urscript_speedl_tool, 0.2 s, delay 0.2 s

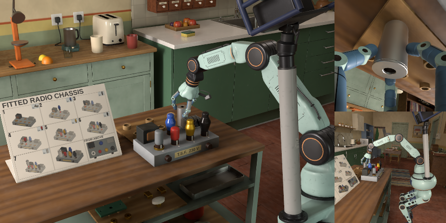R 74 769 1838, -24 94 25, -72 0 -69, 48, tips 0 -29 147, 29 17 147, -28 16 147. Base. Camera 854, 0 39 92, 100 0 0

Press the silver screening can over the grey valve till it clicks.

speedl(in_tool([-0.012, 0.000, -0.032, 0.00, 0.00, 0.00]), a=5)
rq_move(205)
set_thumb([0.000, 0.101, -0.066])
set_index([-0.121, -0.073, -0.097])
set_middle([0.123, -0.070, -0.098])
set_base([0.000, 0.000, 0.00])
